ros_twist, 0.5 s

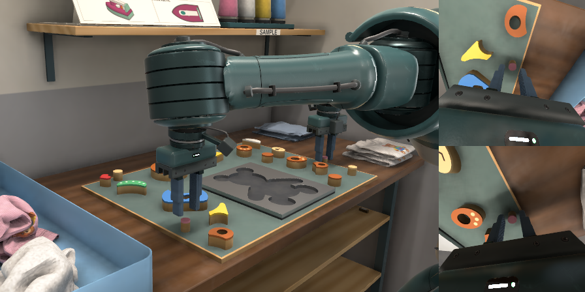R 407 -252 34, -1 0 -100, -26 -96 0, 31. L 375 318 61, 0 0 -100, 2 100 0, 31. Base. Camera -184 841 401, 65 -71 -28, -73 -68 3

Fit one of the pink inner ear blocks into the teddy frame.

right_twist: {linear: {x: -0.001, y: 0.000, z: -0.001}, angular: {x: 0.01, y: -0.02, z: 0.00}}
right_gripper: {position: 0.015}
left_twist: {linear: {x: 0.000, y: 0.000, z: 0.000}, angular: {x: 0.00, y: 0.00, z: 0.00}}
left_gripper: {position: 0.031}
cmd_vel: {linear: {x: 0.000, y: 0.000}, angular: {z: 0.000}}
